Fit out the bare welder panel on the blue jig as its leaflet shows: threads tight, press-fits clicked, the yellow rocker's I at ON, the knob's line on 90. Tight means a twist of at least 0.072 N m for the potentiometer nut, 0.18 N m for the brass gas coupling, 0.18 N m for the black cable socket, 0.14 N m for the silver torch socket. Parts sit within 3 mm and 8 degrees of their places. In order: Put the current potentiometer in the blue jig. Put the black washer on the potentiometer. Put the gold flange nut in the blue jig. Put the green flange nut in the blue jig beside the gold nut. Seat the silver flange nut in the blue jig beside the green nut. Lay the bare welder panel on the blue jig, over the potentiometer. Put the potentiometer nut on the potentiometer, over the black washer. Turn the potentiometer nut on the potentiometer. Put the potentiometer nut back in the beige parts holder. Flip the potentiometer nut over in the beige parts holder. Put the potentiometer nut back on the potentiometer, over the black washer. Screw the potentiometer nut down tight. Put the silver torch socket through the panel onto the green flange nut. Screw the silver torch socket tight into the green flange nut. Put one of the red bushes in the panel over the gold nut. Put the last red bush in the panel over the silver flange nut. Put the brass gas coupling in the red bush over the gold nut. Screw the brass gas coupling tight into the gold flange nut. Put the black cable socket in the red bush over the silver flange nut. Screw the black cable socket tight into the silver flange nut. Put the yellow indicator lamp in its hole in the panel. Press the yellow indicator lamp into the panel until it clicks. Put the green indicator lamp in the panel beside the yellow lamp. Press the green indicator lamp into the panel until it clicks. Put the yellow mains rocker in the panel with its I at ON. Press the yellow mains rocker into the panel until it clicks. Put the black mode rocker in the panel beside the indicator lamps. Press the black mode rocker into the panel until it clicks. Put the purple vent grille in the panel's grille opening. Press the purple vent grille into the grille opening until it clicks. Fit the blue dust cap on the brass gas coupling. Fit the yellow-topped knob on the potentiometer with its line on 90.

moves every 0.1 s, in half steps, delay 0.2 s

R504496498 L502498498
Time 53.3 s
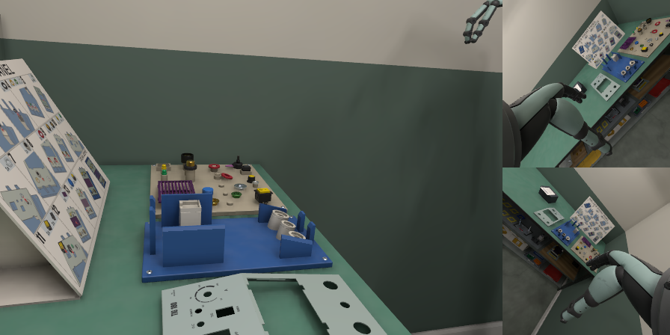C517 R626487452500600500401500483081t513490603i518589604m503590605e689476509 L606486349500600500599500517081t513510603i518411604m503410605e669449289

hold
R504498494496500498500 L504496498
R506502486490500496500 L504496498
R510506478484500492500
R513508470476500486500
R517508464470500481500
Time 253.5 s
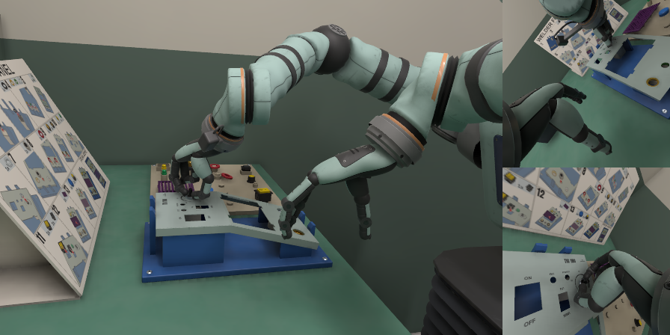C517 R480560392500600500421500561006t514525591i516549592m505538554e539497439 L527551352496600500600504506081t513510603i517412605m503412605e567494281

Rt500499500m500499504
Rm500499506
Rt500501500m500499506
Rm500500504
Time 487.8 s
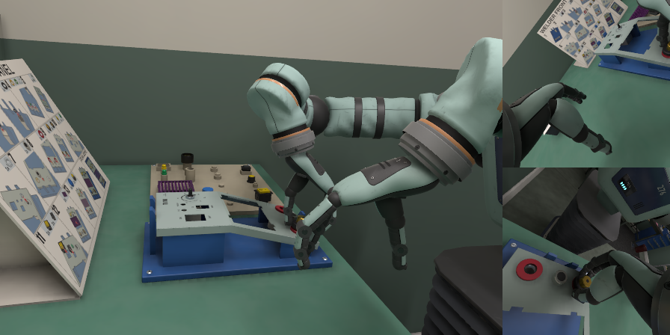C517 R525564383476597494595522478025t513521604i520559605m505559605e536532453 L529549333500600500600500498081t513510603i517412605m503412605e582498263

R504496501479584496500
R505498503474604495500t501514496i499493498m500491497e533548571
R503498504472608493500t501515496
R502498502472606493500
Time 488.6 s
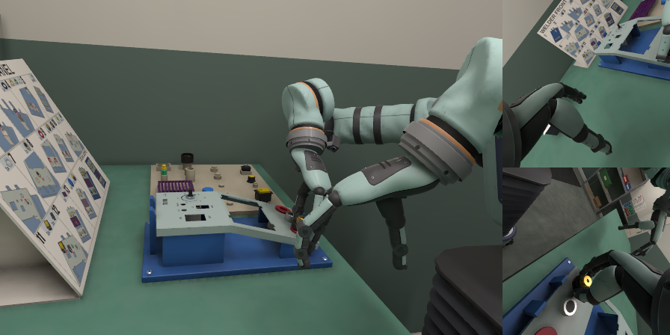C517 R525565383477597495518500402023t512523604i520558605m506559605e546541475 L529549333500600501600500498081t513510603i517412605m503412605e583498263

R502498502473606495500
R502498500473608495500
R502498500472608493500
R502496502474602495500
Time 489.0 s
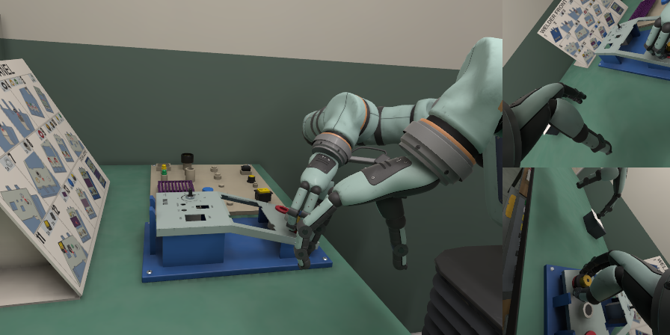C517 R525565383477597495441482421023t513523604i520558605m506559605e547543476 L529549333500600500600500498081t513510603i517412605m503412605e582498263

R502496500479594496500
R502496500485566499500e467444439
R502494502494528501500
hold
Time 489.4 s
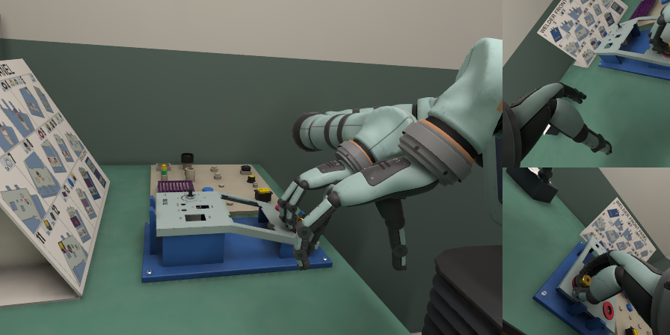C517 R525565382477597494403477489023t514523604i520558605m506559605e539540459 L529550333500600500600500498081t513510603i517412605m503412605e582498263

hold
R503490504502498500500t501513496m499493498
R505486503502492500500t500506498i500497499m500497499
R504486501504476501500t499500500i500501500m500501500
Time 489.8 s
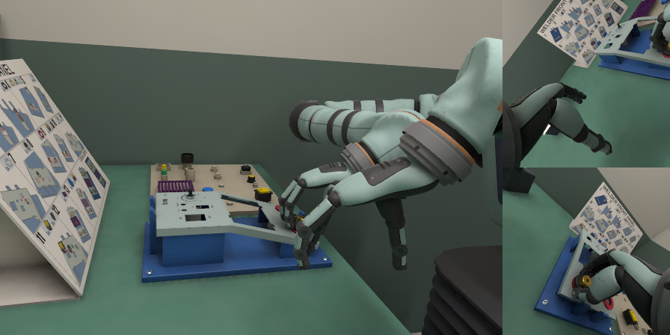C517 R525565382476597494403476501023t513523604i520558605m506558605e537535456 L529549333500600500600500498081t513510603i517412605m503412605e582498263

R505490503511456504500t500499500
R505494503517432505500t500499500i500502500m500502500
R503496504522412506500t500498500i500503500m500502500
R502496502522402508500m500503500
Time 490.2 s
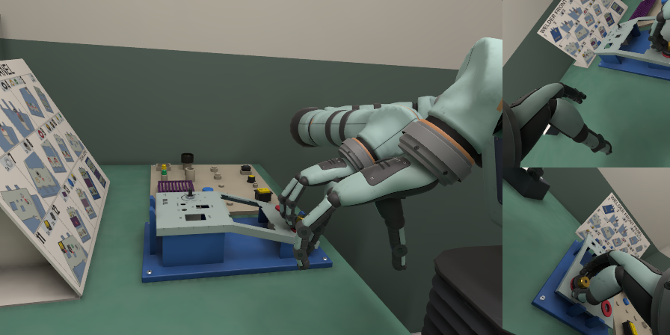C517 R525563382477597494405476482026t513521605i520559605m505559605e539540460 L529549333500600500600500498081t513510603i517412605m503412605e582498263

R502496502522398508500i500502500
R500496502522400506500i500501500m500501500
R500496500522400506500i500499500m500499500
R500496500522400506500t500498500e498494498
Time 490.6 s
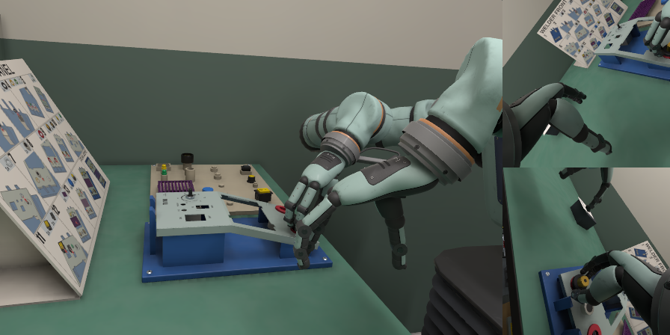C517 R526563383476597496441482421031t513519604i520562605m505562605e547545475 L529549333500600500600500498081t513510603i517412605m503412605e582498263

R500496500522402506500
R500496500523402503500e473492459
R502496500526402505500
R502496500524402505500
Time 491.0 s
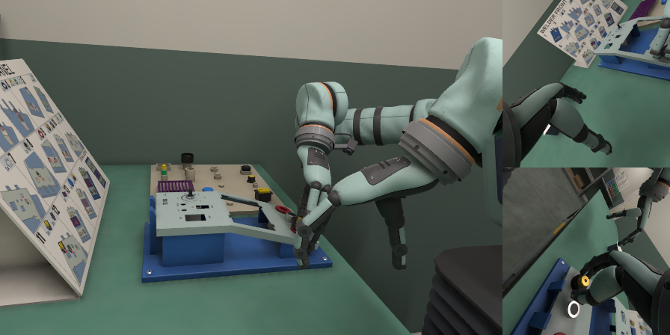C517 R525563383476597494513498401031t513518604i520561605m505562605e547542476 L529549333500600500600500498081t513510603i517412605m503412605e582498263

R500496500524400505500
R502496500526400505500
R502498498526408505500
R500502498515444505500
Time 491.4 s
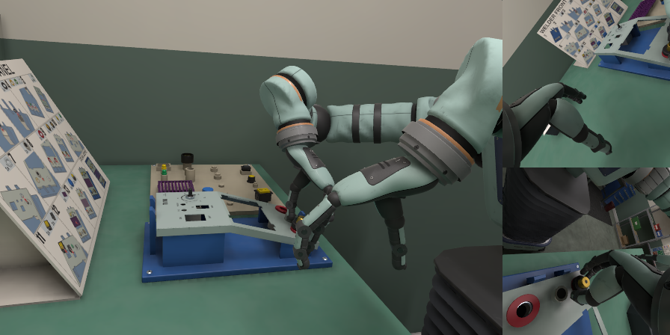C517 R525563383476597493577515438032t514517604i520561605m505562605e540537463 L529549333500600500600500498081t513510603i517412605m503412605e582498263

R500506500i500501500
R500504502502498502500t499499500m500501500
hold
hold
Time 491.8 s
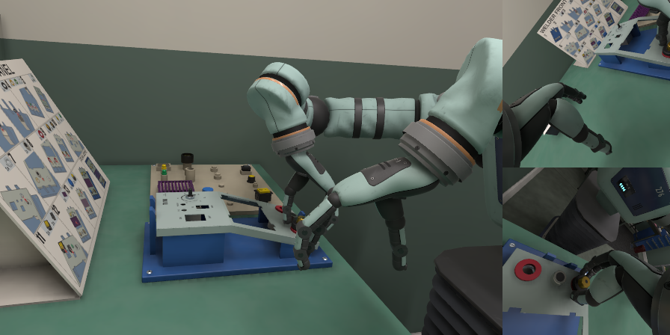C517 R525564382476597493595522478032t513517604i520561605m505562605e536533454 L529550333500600500600500498081t513510603i517412605m503412605e582498263

hold
Rt500506500i500496500m500494500
Rt500511500i500490500m500489500
Rt500504500i500496501m500496500
Rt500504499i499500500m500499499
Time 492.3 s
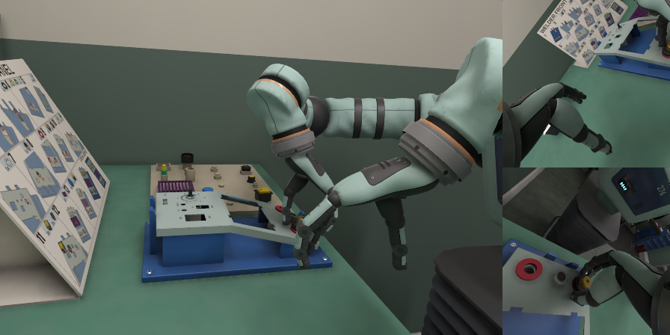C517 R525565382476597494595522479032t513517604i520562605m505562605e536532453 L529549333500600500600500498081t513510603i517412605m503412605e582498263

Rt501510497i499500499m500497497
Rt501514496i499497498m500494497
R502496502494524499500i499496499
R504496501483568495500t501513497i499493499m500491498e517538545
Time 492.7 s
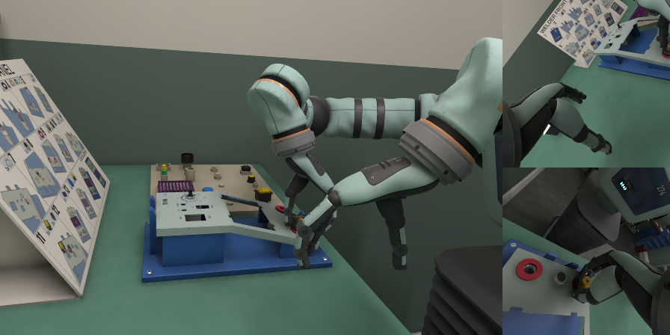C517 R525565383476597494595522479025t513521604i520558605m505559605e536532453 L529549333500600500600500498081t513510603i517412605m503412605e582498263

R505496503476596495500
R503496504474604493500t501515496m499491497
R502498502472606493500
R502498502473608495500e539530563
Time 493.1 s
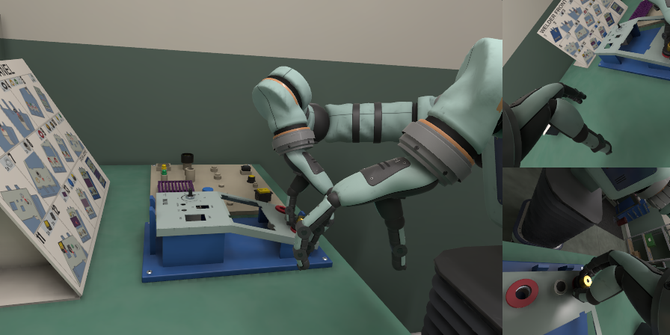C517 R525565383476597495583517446023t513522604i520558605m506559605e539538462 L529550333500600501600500498081t513510603i517412605m503412605e582498263

R502496502473606495500
R502496502472606493500
R502498502472606493500e513516514
R502498502473606495500
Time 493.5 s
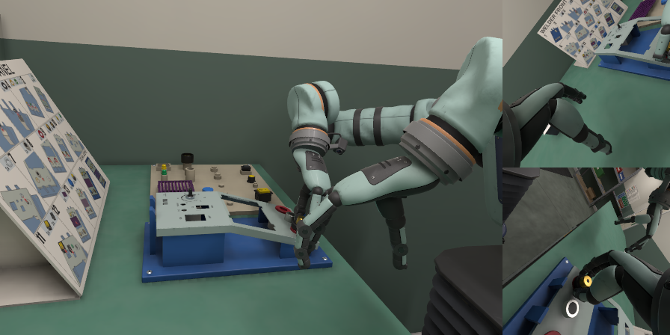C517 R525565383476597495508497400023t512523604i520558605m505559605e547543475 L529549333500600501600500498081t513510603i517412605m503412605e583498263

R502496502473608495500
R502496502473608495500
R502498502474604495500t501513496i499492498
R502496500476600495500
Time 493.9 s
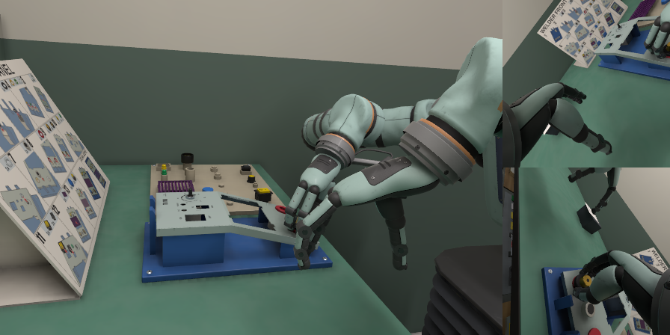C517 R525565382477597495433480428023t513523604i520558605m505559605e547545474 L529549333500600500600500498081t513510603i517412605m503412605e582498263

R502494500481584496500e458440425
R502494500490546500500
hold
R503494504t500511497i499495499m500494498
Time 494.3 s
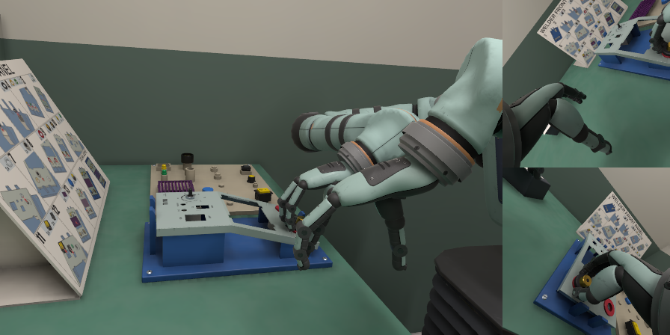C517 R525565382477597493403477495023t513523604i520558605m505558605e538539457 L529550333500600500600500498081t513510603i517412605m503412605e582498263

Rt500510498
Rt500507498i500497499m500496499
R505488503502498502500t500502500i500499500m500499500e500490502
R505486503504490501500t500499500i500501500m500501500e502494510
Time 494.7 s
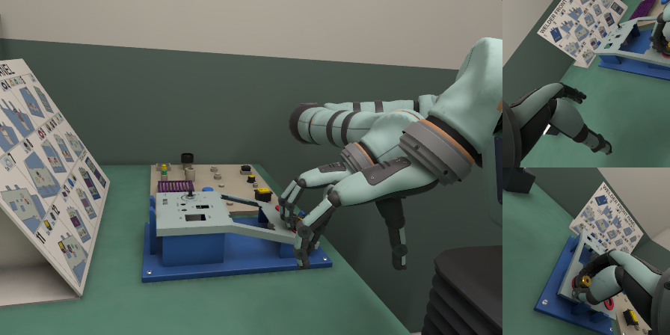C517 R525565382476597494403476501023t513522604i520558605m505558605e537536456 L529549333500600500600500498081t513510603i517412605m503412605e582498263

R506488501506472501500i500501500m500502500
R505494503511452502500t500499500i500502500m500502500
R503498504517428505500t500498500i500503500m500503500
R502498502522410506500
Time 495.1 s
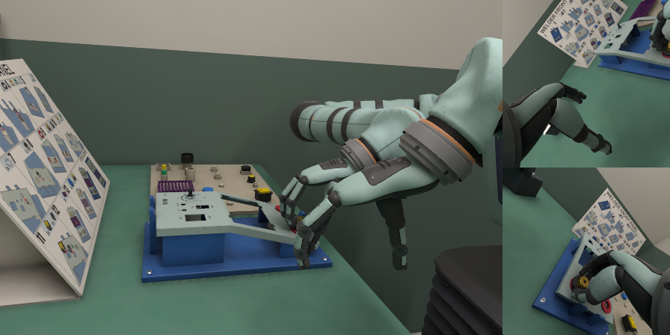C517 R526563382477597494403476490026t513520605i520559605m505559605e538537458 L529549333500600501600500498081t513510603i517412605m503412605e582498263

R502496502524400507500i499502500m500501500
R500496502524400507500t500498500
R500496502522400506500
R500496502522400506500
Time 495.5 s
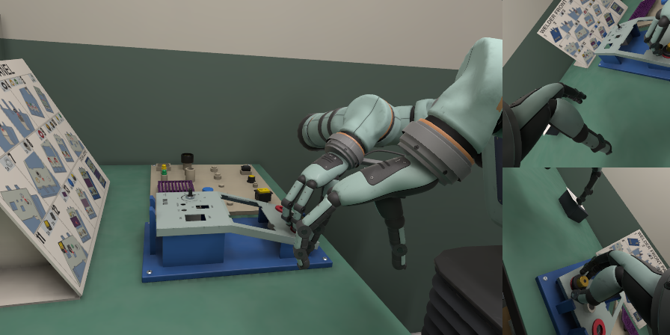C517 R526563383477597495430480432031t513519605i520562605m505562605e545544472 L529549333500600500600500498081t513510603i517412605m503412605e582498263

R500496500522402506500e495494495
R500496500523402503500
R502496500523400503500i501499500
R502496500524400505500t499499500e466490442
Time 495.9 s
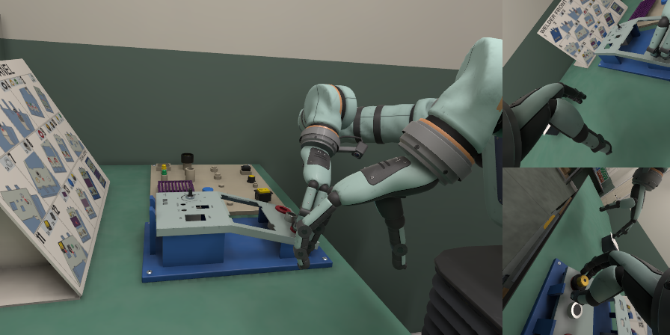C517 R525563383475597495497494400032t513517605i519563605m505562605e548541477 L529549333500600500600500498081t513510603i517412605m503412605e582498263

R502496500526402505500t499498500
R502498500526402505500
R502496498526400505500
R502498498524414505500
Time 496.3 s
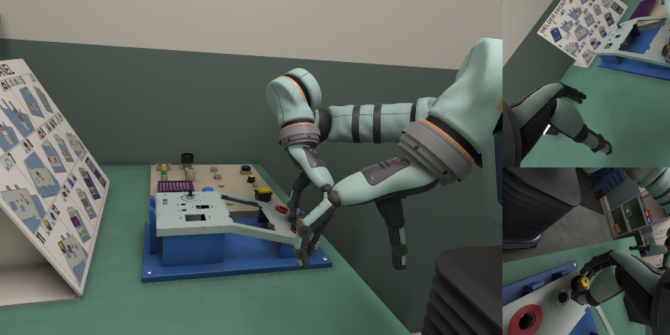C517 R525563383476597494559510420032t513518605i520562605m505562605e541538466 L529550333500600500600500498081t513510603i517412605m503412605e582498263

R502502500515452503500
R500506502
hold
Rm501501500
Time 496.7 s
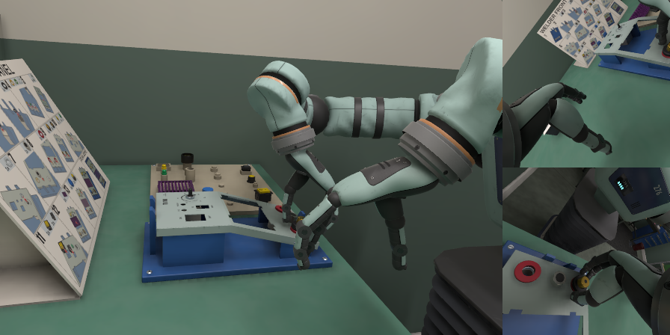C517 R525564383477597494595522478033t513516605i520562605m505562605e536532454 L529549333500600500600500498081t513510603i517412605m503412605e582498263

hold
hold
Rt500504500i500496500m500496500
Rt500510500i500490500m500490500
Rt500503500i499499500m500499500
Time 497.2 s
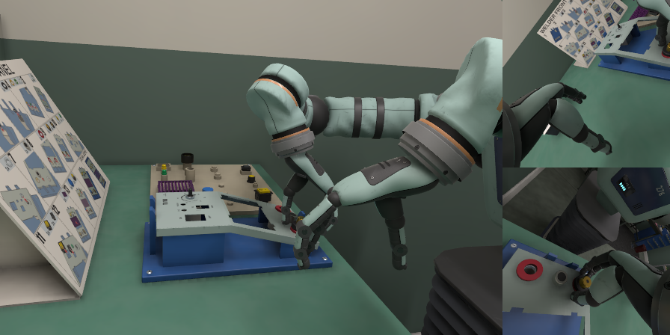C517 R525564383477597494595522478033t513516605i520562605m506562605e536532453 L529549333500600500600500498081t513510603i517412605m503412605e582498263

Rt500507498i499498499m500498498
Rt501513496i499496498m499495497
Rt501515496i499493498m499493497
R502498500496512501500
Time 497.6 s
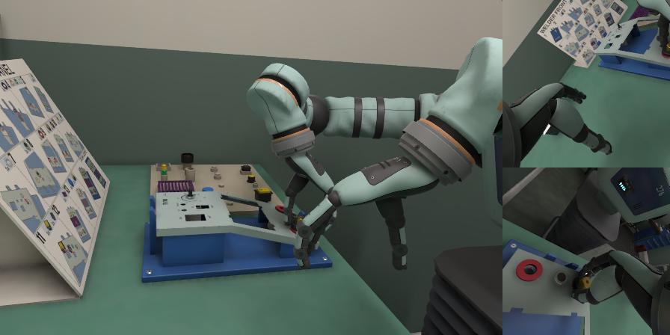C517 R525564383476597494595522478026t513520605i520558605m506559605e536532453 L529549333500600500600500498081t513510603i517412605m503412605e582498263

R504496501485552497500i499492498m500491497
R504496501476590495500t501513496m500491498
R502498502474604493500t501514496m500492498
R502496502474606493500
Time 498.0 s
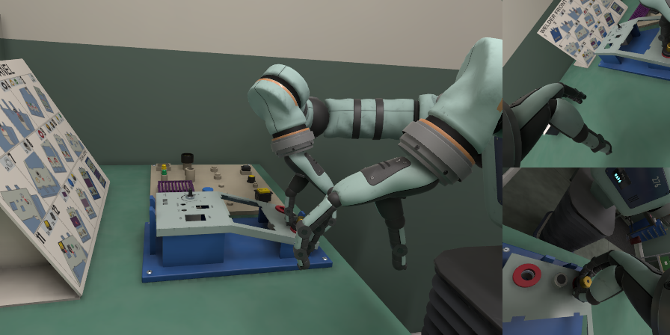C517 R525565383476597494590520461023t513522604i520557605m505559605e537534458 L529549333500600501600500498081t513510603i517412605m503412605e582498263

R502496502473606495500
R500498502473606495500
R500496502472606493500
R502496502472606493500e516510519
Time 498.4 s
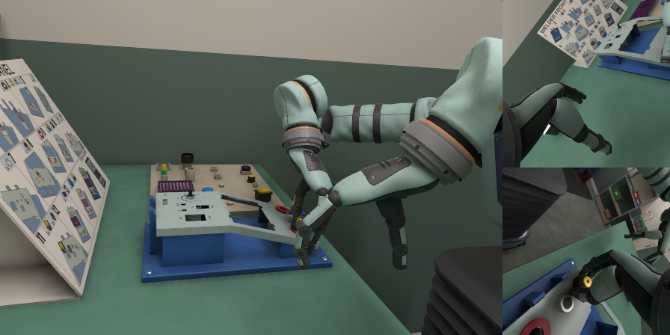C517 R525565383476597495533503406023t513523604i520557605m505559605e545540473 L529549333500600501600500498081t513510603i517412605m503412605e582498263

R502498502473606495500
R500498502473606495500
R500498502474608493500
R500498502474608493500
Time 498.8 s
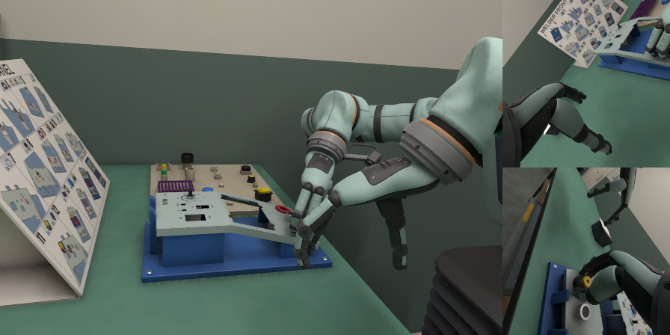C517 R525565382477597495455484412023t513523604i520557605m505559605e548541478 L529549333500600500600500498081t513510603i517412605m503412605e582498263

R502496502476604495500t499513496m500491497
R502496502479592496500e458446413
R500496502488556500500
hold
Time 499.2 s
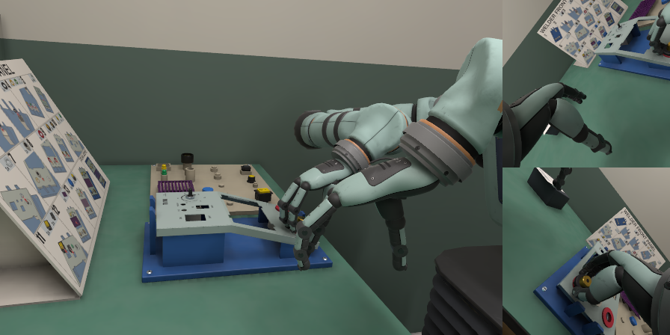C517 R525565382478597493406477476023t514523604i521558605m505559605e540541463 L529550333500600500600500498081t513510603i517412605m503412605e582498263

hold
hold
R503490504t499510497i499495499m500494498
R505484505504494501500t500504500i500498500m500498500
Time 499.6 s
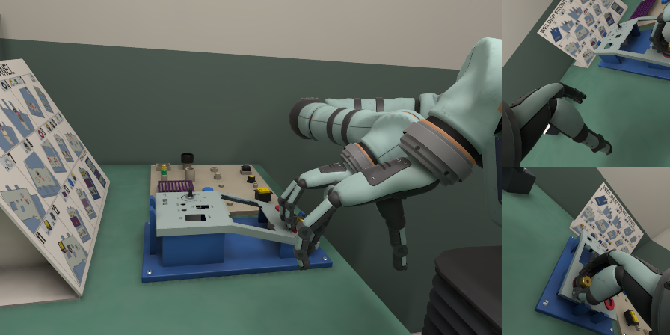C517 R525565382476597493403476501023t514522604i521557605m506559605e537533456 L529549333500600501600500498081t513510603i517412605m503412605e582498263

R505486505509476502500t500499500i500501500m500501500
R505490503511456502500t500499500i500501500m500501500
R505494503517432503500t500499500i500502500m500502500
R503498504522410506500t500498500i500502500m500503500
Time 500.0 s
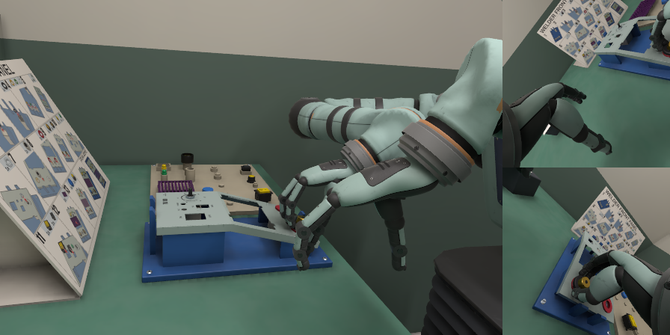C517 R525564382476597494403476492025t514521605i521558605m506559605e537535458 L529550333500600501600500498081t513510603i517412605m503412605e582498263

R501498504524400507500i500502500
R500496502524398509500
R500494500522398508500m500500499
R500494502522400508500m500499500
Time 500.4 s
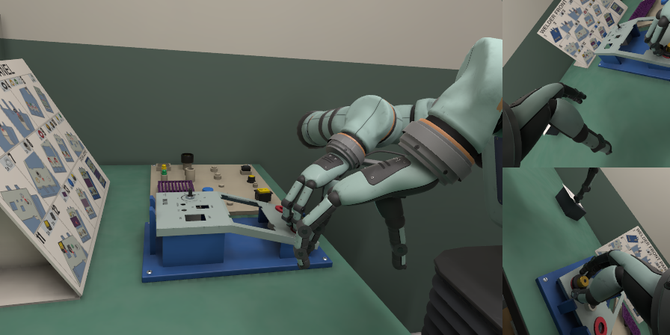C517 R526563383478597495427480435030t514519604i521561605m506562605e545542472 L529549333500600500600500498081t513510603i517412605m503412605e582498263

R498496502522400508500t500499500m500499500
R498496500522400506500t499499500e485496478
R500494498524400505500
R500496500524400505500
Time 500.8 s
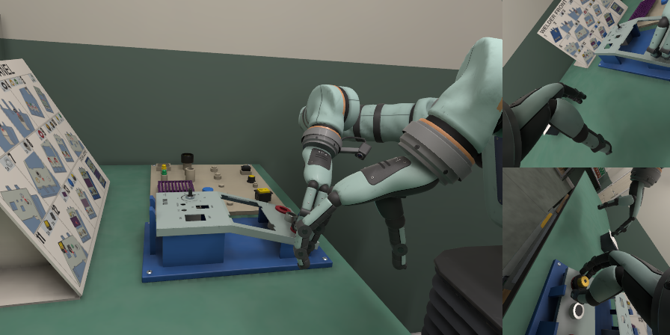C517 R526563383476597495493494400030t514519604i521561605m506562605e548539478 L529549333500600500600500498081t513510603i517412605m503412605e582498263

R502496500524400505500
R502496498524400505500t500499500
R502496498526400507500
R500496500524408507500t500499500i499500500
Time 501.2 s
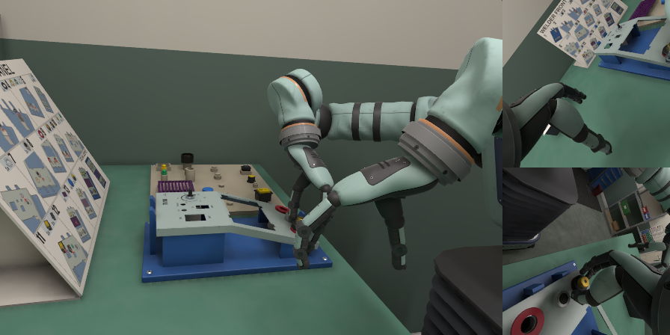C517 R525563383476597494563511424031t513518604i521561605m506562605e541537468 L529549333500600500600500498081t513510603i517412605m503412605e582498263

R500500500515442503500i499501500
R500506498
R500504500t500499500m500501500
R500500502500500502500
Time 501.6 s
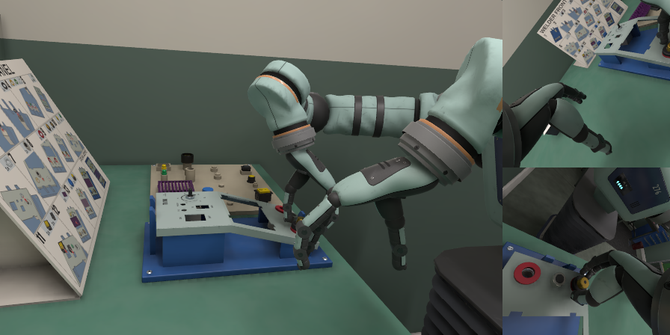C517 R525564383477597494595521477032t513517604i520561605m506562605e536530454 L529549333500600500600500498081t513510603i517412605m503412605e582498263

hold
hold
Rt500503500i500497500m500497500
Rt500505500i500495500m500495500
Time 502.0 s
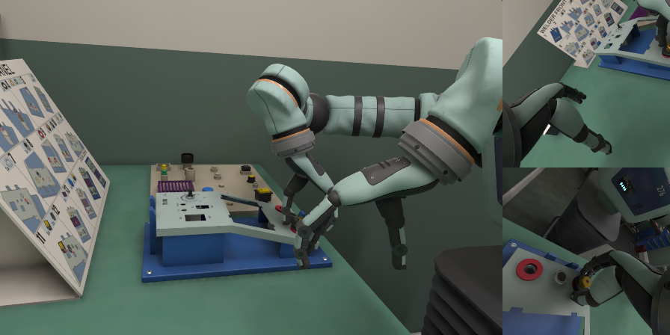C517 R525564383476597494595522479033t513517604i520562605m506563605e536531454 L529549333500600500600500498081t513510603i517412605m503412605e582498263

hold
Rt500504500i500495500m500495500
Rt500499500i500497500m499500500
Rt500509498i499496499m499496498
Rt501520494i499492497m499491496
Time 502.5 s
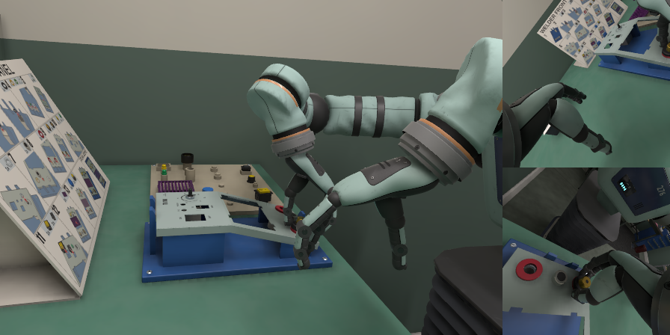C517 R525564383476597494595522479026t513520605i520558605m506558606e536531454 L529549333500600500600500498081t513510603i517412605m503412605e582498263

Rt502527490i498488496m500487495
R502496502498508500500m500488496
R502496502489546498500i498487496m500487495
R502496502478584494500e524542558
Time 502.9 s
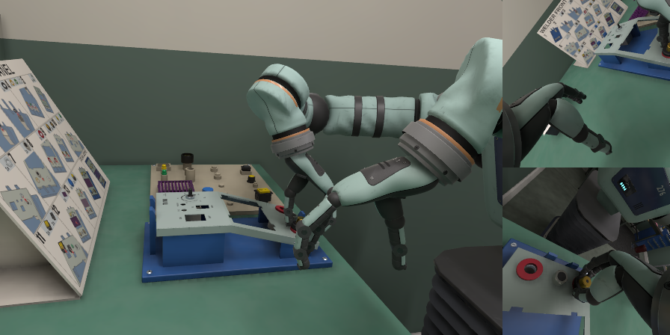C517 R525565383476597494595522478022t513522604i520557605m505558605e536531454 L529549333500600500600500498081t513510603i517412605m503412605e582498263

R503496504474602493500
R503498504472606493500
R502498502473606495500
R502496502473606495500e534518558
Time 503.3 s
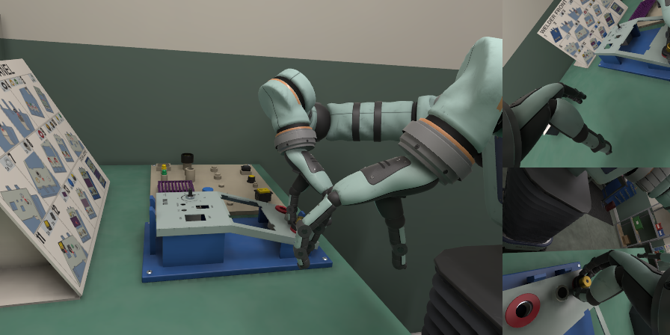C517 R525565383476597495563511423022t512523604i520557605m506558605e540537465 L529549333500600500600500498081t513510603i517412605m503412605e583498263

R502496502472606493500
R502498502472606493500e517512523
R502496502473606495500
R502496502473606495500
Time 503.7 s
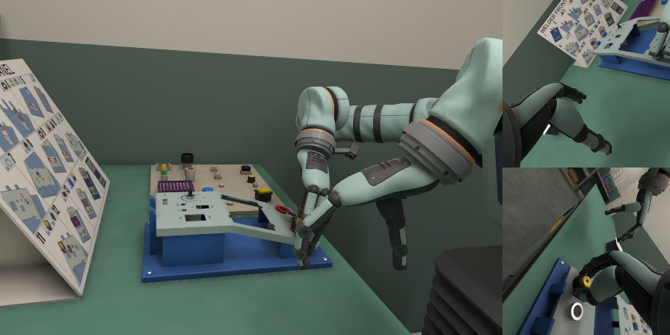C517 R525565382477597495497494400022t512523604i520557605m506558605e547540477 L529550333500600501600500498081t513510603i517412605m503412605e582498263

R502496502474606493500
R502498502474608493500
R502498502476604495500
R502496502479596496500
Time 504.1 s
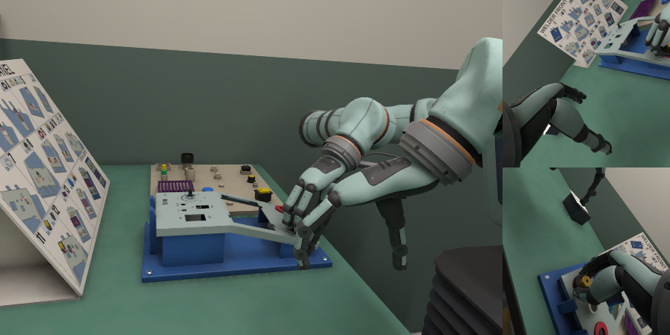C517 R525565382478597494420478444022t513523604i520557605m506558605e545542473 L529549333500600500600500498081t513510603i517412605m503412605e582498263

R499496504485564499500t505523492
R499494506496526501500
R500494508500508500500
Rt509524491
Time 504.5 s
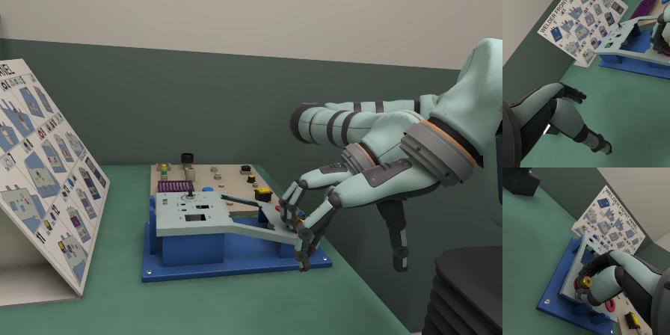C517 R525565381476597493403476499021t509524603i521556605m506558605e537536457 L529550332500600501600500498081t513510603i517412605m503412605e582498263

hold
R504496501500500500500
hold
hold
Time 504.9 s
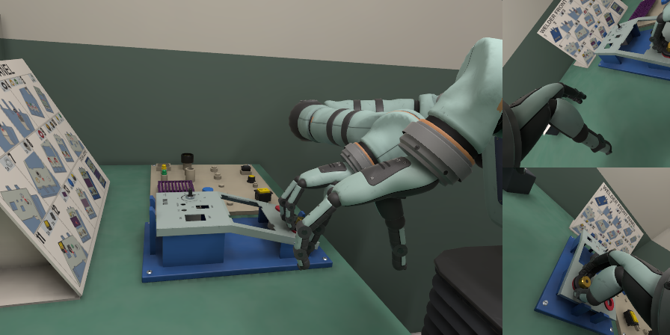C517 R525565382476597493403476501022t511522604i521556605m506557605e537535456 L529549333500600500600500498081t513510603i517412605m503412605e582498263

hold
R504496501500500500500
hold
hold
Rt509525490
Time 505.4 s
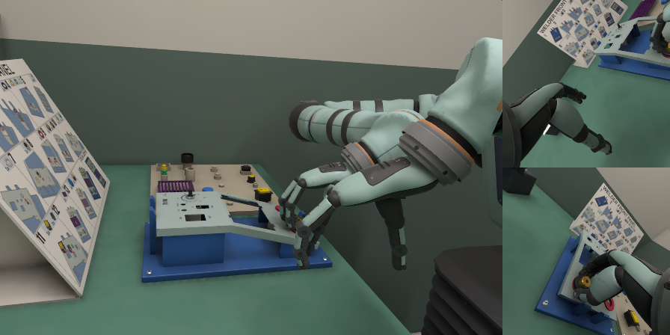C517 R525565382476597493403476500022t511522604i520556605m506558605e537535456 L529550333500600500600500498081t513510603i517412605m503412605e582498263

hold
Rt505514496i499493498m499493498
Rt500501500i500499500m500499500
Rt499499500i500501500m500501500
Rt500498500i499501500m500501500
Rt500498500i499502500m500501500
Rt500498500i500502500m500502500
Rt500497500i500503500m500503500
hold
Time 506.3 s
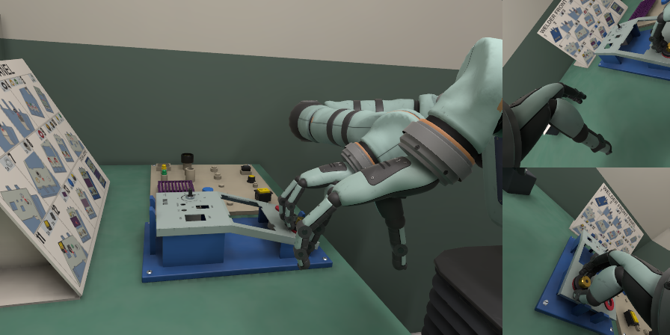C517 R525565382476597493403476500028t511520604i520559605m505561605e537535456 L529549333500600500600500498081t513510603i517412605m503412605e582498263

Rt501497500i500501500m500501500
Rm500499500
R502498502506482501500t502499500
R503498504517446503500i499501500
R501498506522418506500
R501496506522404508500
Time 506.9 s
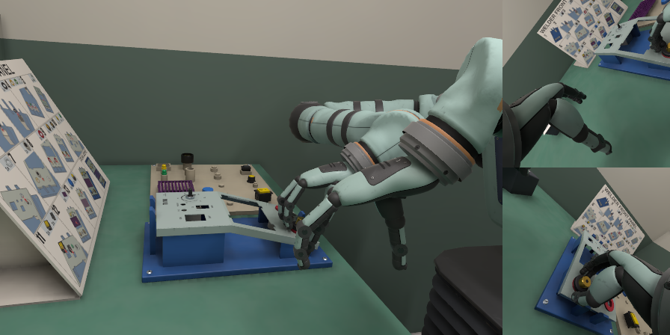C517 R525565382477597494403476495033t512516604i521561605m505562605e537537457 L529549333500600501600500498081t513510603i517412605m503412605e582498263

R501496504522400508500m500501500
R500496502522400508500
R497496505522400508500t493497501
R497496505522400506500t495496501
